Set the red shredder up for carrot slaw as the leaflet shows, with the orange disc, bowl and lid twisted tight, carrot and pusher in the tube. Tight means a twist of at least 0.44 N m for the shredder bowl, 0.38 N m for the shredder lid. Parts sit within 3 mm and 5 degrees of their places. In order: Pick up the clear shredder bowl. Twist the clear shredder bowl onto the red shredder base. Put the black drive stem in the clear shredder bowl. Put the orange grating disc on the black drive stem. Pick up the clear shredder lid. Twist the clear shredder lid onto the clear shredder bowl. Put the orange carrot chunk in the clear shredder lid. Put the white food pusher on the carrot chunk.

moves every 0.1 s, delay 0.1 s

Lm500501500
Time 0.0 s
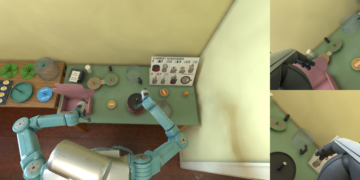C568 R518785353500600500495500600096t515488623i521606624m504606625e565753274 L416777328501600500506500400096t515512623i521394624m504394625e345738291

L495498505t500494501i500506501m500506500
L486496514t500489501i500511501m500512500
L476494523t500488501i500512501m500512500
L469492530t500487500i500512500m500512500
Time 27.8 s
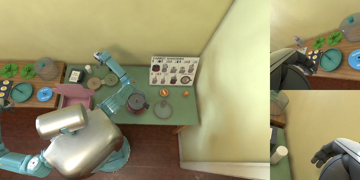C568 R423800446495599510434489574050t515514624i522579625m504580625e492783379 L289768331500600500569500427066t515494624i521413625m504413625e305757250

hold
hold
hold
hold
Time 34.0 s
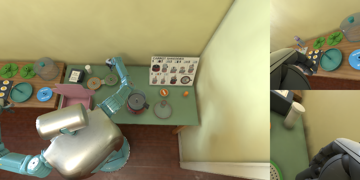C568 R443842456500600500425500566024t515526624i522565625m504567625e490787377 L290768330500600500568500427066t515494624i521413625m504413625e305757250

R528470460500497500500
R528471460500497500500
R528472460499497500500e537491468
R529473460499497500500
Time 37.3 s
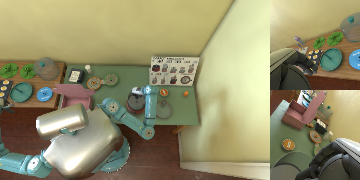C568 R505802366500600500411500546024t515527624i521565625m505567625e520781294 L290768330500600500569500427066t515494624i521413625m504413625e305757251

R500513500
R500514500
R500518500
R500521500
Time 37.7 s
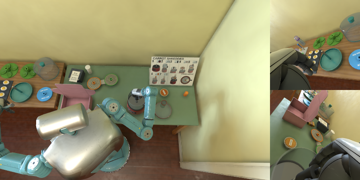C568 R505808366500600500411500546024t515527624i521565625m505567625e517783293 L290768330500600500569500427066t515494624i521413625m504413625e305757251

R500522500
R500520500
R500517500500500499500
R500514500
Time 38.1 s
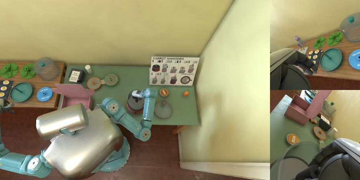C568 R505817366500600500411500546024t515527624i521565625m505567625e514786291 L290768330500600500569500427066t515494624i521413625m504413625e305757251

R500512500
R500510500
hold
hold
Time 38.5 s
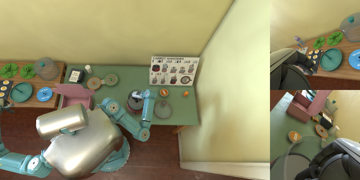C568 R505822366501600500411501546024t515527624i521565625m505567625e512788291 L290768330500600500569500427066t515494624i521413625m504413625e305757251

hold
Rt501508498i500495499m500497499
Rt499500500i500499500m500499500
Rt500499500i500501500m500501500
Rt500499500i500502500m500502500
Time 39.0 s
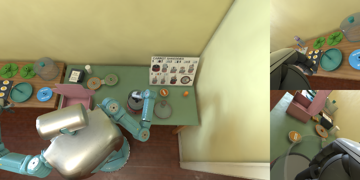C568 R505822366501600500411501546026t515525624i521566625m504567625e512788291 L290768330500600500569500427066t515494624i521413625m504413625e305757251

Rt500499500i500502500m500503500
Rt500498500i500503500m500503500
Rt500492500i500509500m500508500
Rt500491500i500511500m500509500
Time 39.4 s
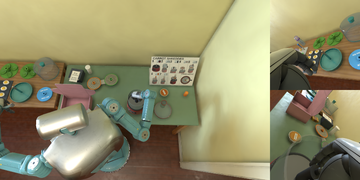C568 R505822366501600500411501546032t515523624i521569625m504571625e512788291 L290768330500600500569500427066t515494624i521413625m504413625e305757251

Rm500507500
hold
hold
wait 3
R500493500
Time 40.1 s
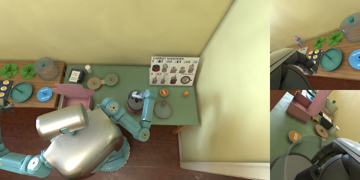C568 R505822366501600500411501546049t515515624i521579625m504579625e512788291 L290768330500600500569500427066t515494624i521413625m504413625e305757251

R500481500
R500468500
R499459501e515489507
R492463511500498500500
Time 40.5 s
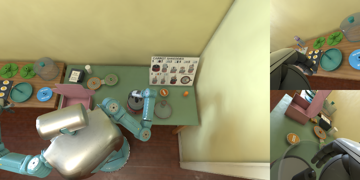C568 R505815366501600500411501546049t515515624i521579625m504579625e514785291 L290768330500600500569500427066t515494624i521413625m504413625e305757251

R481476528500496501500
R472491541500494501500
R468502546500494500500
R467508546500494500500
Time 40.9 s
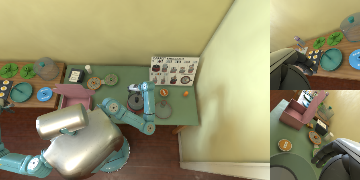C568 R498804376501600500409500541049t515515624i521579625m504579625e522784304 L290768330500600500569500427066t515494624i521413625m504413625e305757250

R468510546500494500500
R467512545501494501500
R465514544501494501500
R463514541501494500500
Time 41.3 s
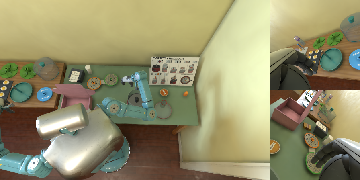C568 R484808395501600500406501533049t515515624i521579625m504579625e525785326 L290768330500600500569500427066t515494624i521413625m504413625e305757251

R460514538501494500500
R456515534501494500500
R453515530501494501500
R451515525501494501500
